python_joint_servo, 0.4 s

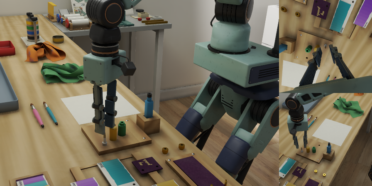R joints -29 48 -19 76 17 58 67, 600 179 78, 0 0 -100, 87 50 0, 30. Torso joints 326. Camera 963 935 520, -48 -78 -39, -86 51 4
arm.servo_j([-0.506, 0.843, -0.332, 1.333, 0.288, 1.012, 1.177])
arm.gripper.move(0.030)
torso.move(0.326)

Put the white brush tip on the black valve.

arm.servo_j([-0.506, 0.854, -0.328, 1.339, 0.291, 0.992, 1.175])
